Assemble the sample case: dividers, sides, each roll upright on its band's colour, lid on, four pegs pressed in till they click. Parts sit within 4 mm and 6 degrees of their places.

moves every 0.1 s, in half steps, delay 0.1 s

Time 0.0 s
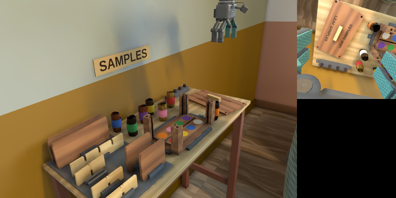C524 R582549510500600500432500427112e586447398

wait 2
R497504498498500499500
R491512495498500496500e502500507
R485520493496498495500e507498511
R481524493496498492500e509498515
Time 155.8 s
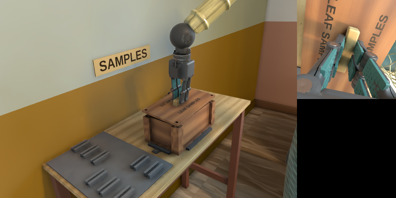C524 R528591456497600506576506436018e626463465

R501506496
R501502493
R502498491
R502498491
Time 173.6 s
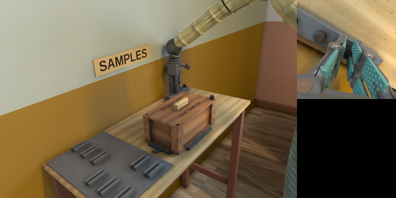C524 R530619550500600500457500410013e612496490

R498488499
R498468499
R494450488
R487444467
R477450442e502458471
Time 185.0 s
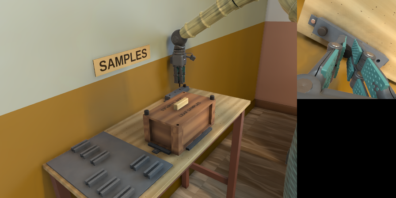C524 R538605556500600500456500410014e621489487

R482454405
R481468397
R482478395e505454461
R482480395
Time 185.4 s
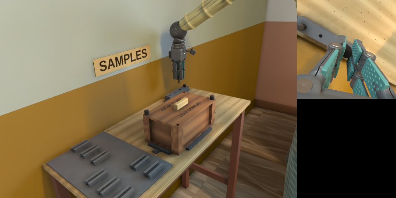C524 R534596536500600501456501410014e621476478

R482480395
R481478394
R481480394
R482480395
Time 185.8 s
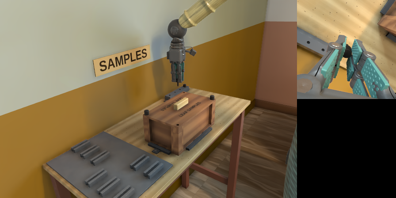C524 R531592516500600501456501410014e621469470

R482482395e496466456
R482480395
R482480395
R481480394
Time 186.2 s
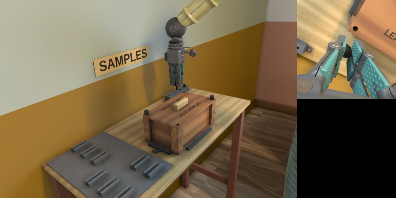C524 R528588494500600501456501410014e619460459

R481480394
R481480397
R481480397e494474455
R482482395e493476457
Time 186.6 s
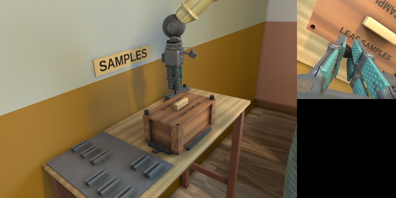C524 R523584469501600501456501410014e615451444

R482482395e491476450
R482480395e488478447
R480482396499500502500e488478447
R481488397e484482449
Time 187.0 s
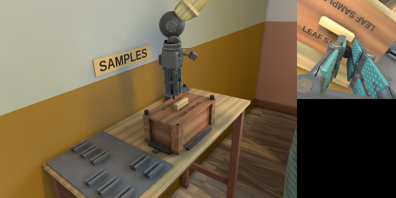C524 R520580446500600501456501410014e612446432

R482504400e474488452
R484524409e463496459
R488538440e460504477
R494542472e466510494
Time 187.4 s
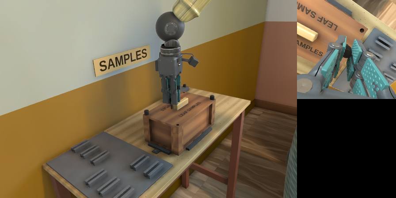C524 R516582426500600501456501410014e605445423

R498528493e480508503
Re493504502
R498498499
hold
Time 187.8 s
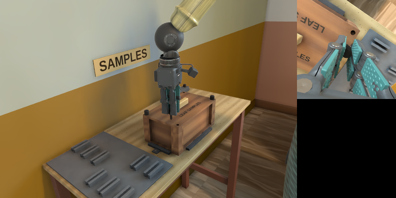C524 R516587425500600500456500410014e603446423

hold
R500500500
R500500500
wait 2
R512502491
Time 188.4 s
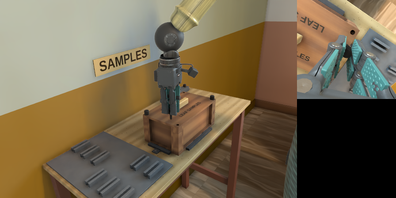C524 R516587425500600500456500410014e603446423

R525504481
R526506480500498500500
R521510483
R509514492498500499500
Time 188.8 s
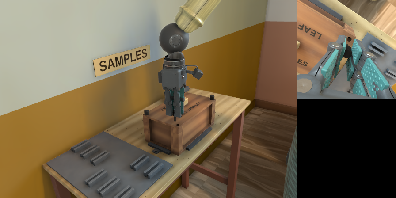C524 R520588421500600500456500410014e605444421

R502516497
R501514498
R501512498
R500506500
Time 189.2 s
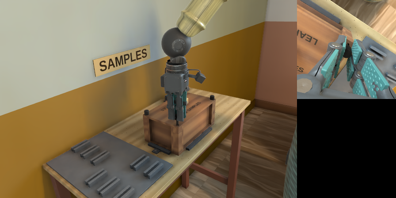C524 R521591421500600500456500410014e602445421

hold
hold
R500500500
R500502500
R500508500
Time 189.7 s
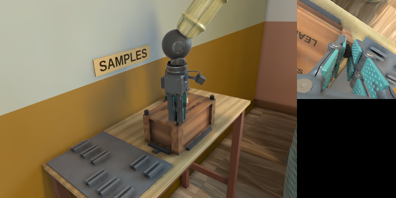C524 R521592421500600500456500410014e602445421

R500516500
R500522500
R500526500
R500526500
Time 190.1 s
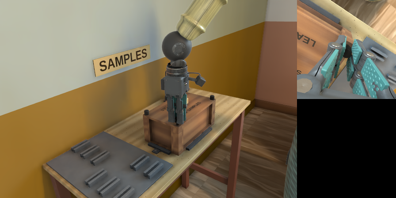C524 R521594421500600500456500410014e601446421

R500528500
R500528500
R502528501
hold
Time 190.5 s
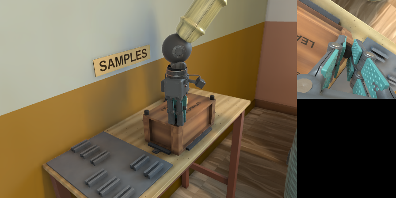C524 R521595421500600500456500410014e599446421

hold
R500522500
R500520500
R500526500
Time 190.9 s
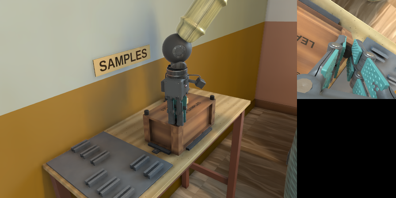C524 R521595421500600500456500410014e600446421

R500532500
hold
R500528500
hold
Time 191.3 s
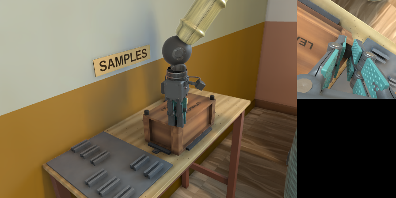C524 R521596421500600500456500410014e598447421

hold
R502512501
R502506501
R502502501
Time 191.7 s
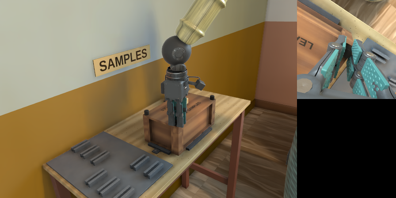C524 R521596421500600500456500410014e599447421

R500500500
hold
hold
R500500500500500500518
hold
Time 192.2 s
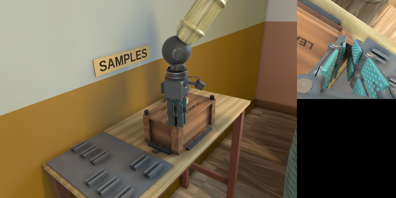C524 R521596421500600500456500410014e599447421

hold
hold
R500488500
R502468501
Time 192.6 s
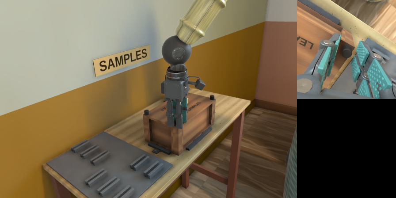C524 R521596421500600500456500410032e599446421

R505452519
R511450551
R515462582
R518486600e541510562
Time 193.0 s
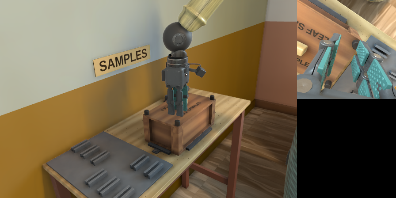C524 R522586428500600500456500410032e607444423

R521502607
R520510609
R520510609
R520510609
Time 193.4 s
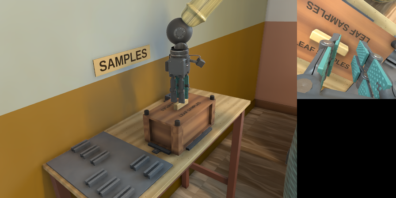C524 R527586454500600499456499410032e616449440

R522512608
R520512609e523528556
R520512609e522530557
R520512609e520530553
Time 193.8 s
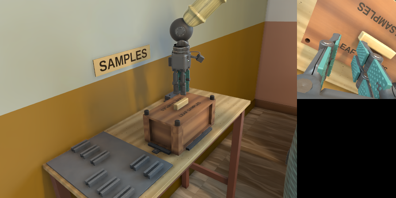C524 R531589477500600499456499410032e621455452

R520512609e519530550
R519512606e518534549
R521510607
R520510609
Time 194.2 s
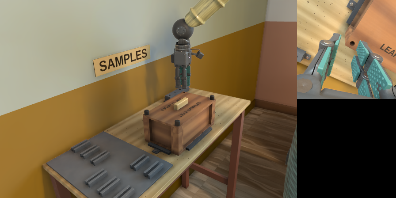C524 R535591497500600499456499410032e625460461

R520510609
R520512609
R521512607e512542547
R521510607e510544549
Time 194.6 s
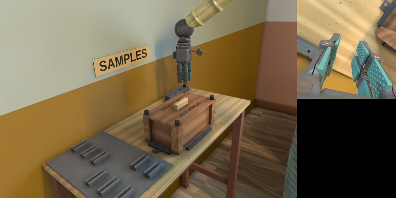C524 R540593521500600499456499410032e627468471

R521510607e506544545
R518510607e501546541
R518512607e498550542
R519514606e497552540
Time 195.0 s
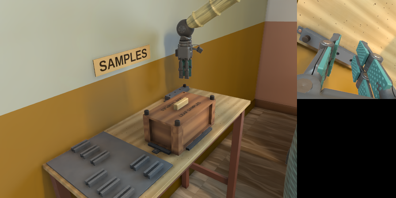C524 R545596547500600499456499410032e629481483

R518526600e491556541
R516542593e484560541
R511552571e483556535
R505552539
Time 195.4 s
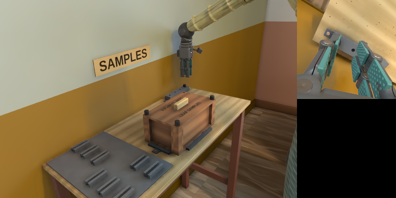C524 R548604567500600499456499410032e627494492

R502538514
hold
R498502496
hold
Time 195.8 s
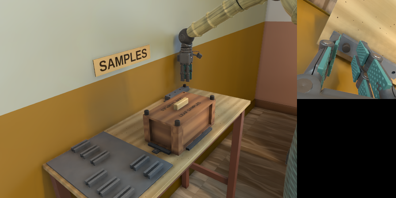C524 R549609569500600499456499410032e626497494

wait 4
R500498497
hold
hold
R498498499
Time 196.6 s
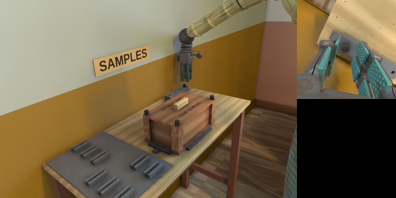C524 R549609568500600500456500410032e626497493

R497502500
R490518503
R486536505
R488544503
R493542502
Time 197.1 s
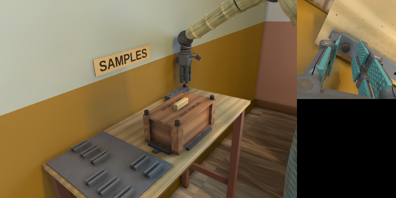C524 R547613569500600500456500410032e623499495

R497524500
hold
R500498497
hold
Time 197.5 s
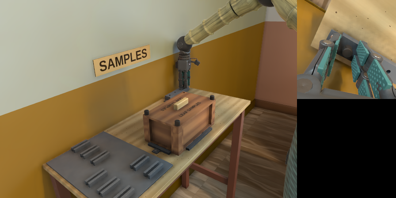C524 R546619569500600500456500410032e621502496

R500498497500500500476
hold
hold
hold
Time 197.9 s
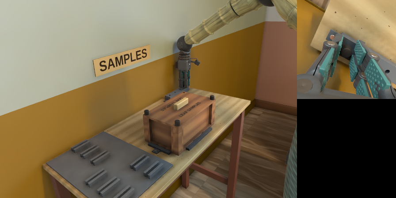C524 R546619569500600500456499410014e621502496

R500496500
R500480500
R498460496
R494444478
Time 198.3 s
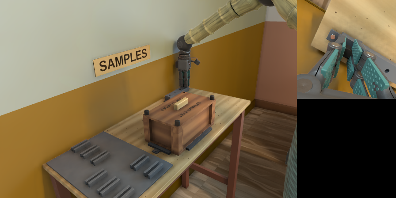C524 R546616569500600500456499410014e622500495

R489440456e516456477
R484448429
R480458411
R478464402
